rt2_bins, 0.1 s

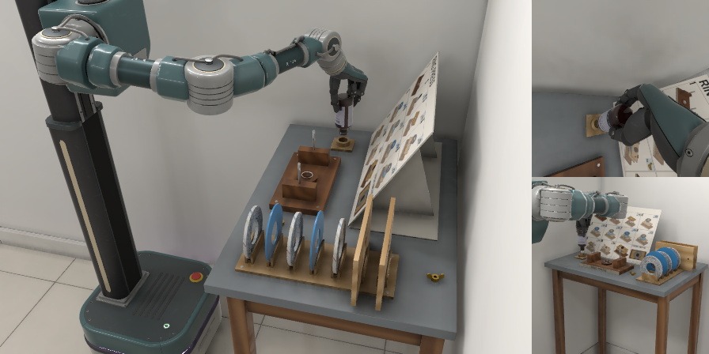R 606 220 913, 0 -1 -100, 52 86 -1, 39, tips 15 18 124, 24 72 126, 6 72 125, -10 40 58, -22 41 53. Base. Camera 842 -1023 1540, -29 77 -56, 95 32 -5

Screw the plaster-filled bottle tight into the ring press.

0 128 117 136 128 128 146 190 128 128 128 128 128 128 128 128 128 128 128 128 128 128 128 128 128 128
